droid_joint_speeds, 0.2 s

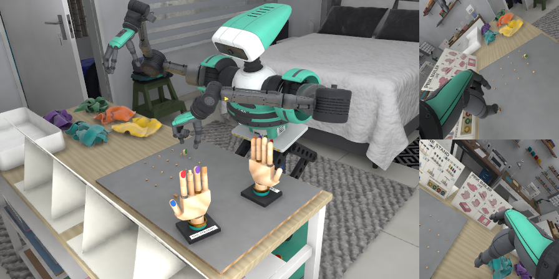R joints 119 63 -50 104 -95 112 -144, 461 -301 1193, 0 -1 -100, 100 0 0, 96, tips 15 -12 123, 21 106 124, 4 106 125, -13 107 122, -28 104 102. L joints 127 51 -99 111 121 -55 -24, 470 47 994, 3 -6 -100, -19 98 -6, 25, tips 15 -19 125, 15 -75 126, 6 -44 74, -10 -41 66, -21 -39 60. Torso joints 162. Base. Camera 1127 875 1512, -60 -67 -44, -72 69 -6

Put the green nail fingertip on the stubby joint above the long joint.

[0.02, -0.01, 0.00, -0.01, 0.00, 0.02, 0.00, 0.00, 0.000, 0.000, 0.000, 0.000, 0.000, 0.000, 0.000, 0.000, 0.000, 0.000, 0.000, 0.000, 0.000, 0.000, 0.000, 0.15, -0.30, -0.23, 0.43, -0.37, 0.51, 0.72, 0.74, 0.000, 0.000, 0.000, 0.000, 0.000, 0.000, 0.000, 0.000, 0.000, 0.000, 0.000, 0.000, 0.000, 0.000, 0.000, -0.004, 0.000, 0.000, 0.00]
